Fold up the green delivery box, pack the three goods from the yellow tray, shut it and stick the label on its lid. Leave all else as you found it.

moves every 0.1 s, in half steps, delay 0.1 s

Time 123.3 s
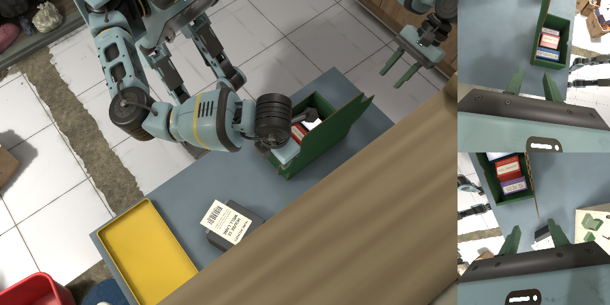C565 R511727355506600505561500421064e435695364 L588730404448576461439499580039e571701486

R507536597488502515500e519496506
R532550592488500515514e554502520
R558560579490498513500
R569570562492498513511
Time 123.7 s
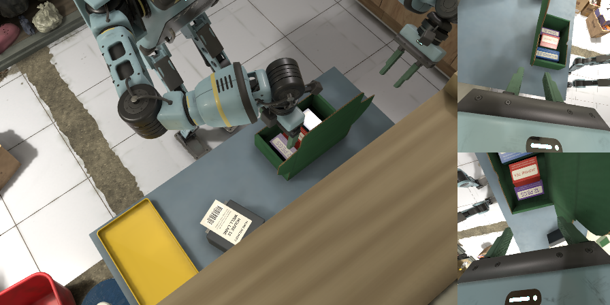C565 R517737375496600496561499420092e445695368 L588729404448576461439499580039e571700486

R569570552493498511500
R565560548493498509500
R550556538495498508500
R537552528495498506500
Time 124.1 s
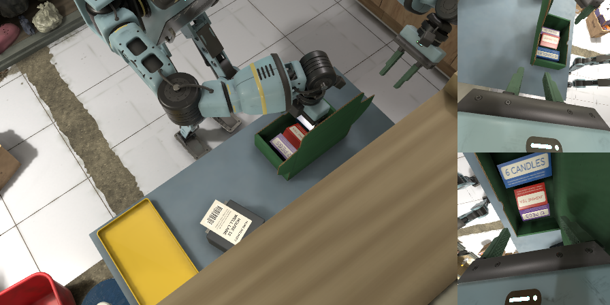C565 R530752385487599491562501421103e462701379 L588730404448576461439499580039e571701486

R528546519496498504500
R523536515496498504500
R513520508
R504506502
